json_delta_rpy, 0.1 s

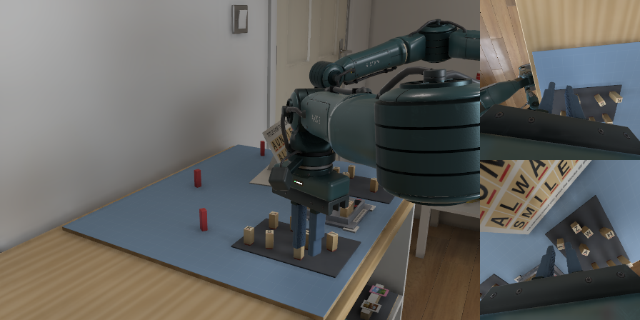R 525 -122 871, 0 -1 -100, -41 -91 1, 21. L 393 274 879, 1 0 -100, 95 -31 0, 21. Base. Camera 152 860 1222, 50 -81 -31, -85 -52 -1

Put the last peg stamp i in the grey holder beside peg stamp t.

{"right": {"position": {"x": 0.0, "y": 0.0, "z": -3.0}}}
